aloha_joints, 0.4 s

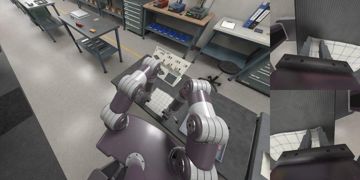R joints -21 50 29 106 -1 -5 -55, 338 -79 14, 1 0 -100, -97 22 0, 27. L joints -8 53 24 103 -2 0 -93, 382 145 14, 0 0 -100, 98 -22 0, 30. Torso joints 827. Base. Camera -1 36 849, 46 27 -85, 51 -86 0
[-0.137, 0.926, 0.418, 1.796, -0.034, 0.001, -1.620, 0.32, -0.374, 0.869, 0.508, 1.842, -0.018, -0.084, -0.953, 0.29, 0.827, 0.000, 0.000, 0.000]

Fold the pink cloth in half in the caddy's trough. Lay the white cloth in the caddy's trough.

[-0.135, 0.941, 0.407, 1.785, -0.031, 0.009, -1.625, 0.15, -0.371, 0.872, 0.508, 1.834, 0.031, -0.084, -1.005, 0.14, 0.827, 0.000, 0.000, 0.000]
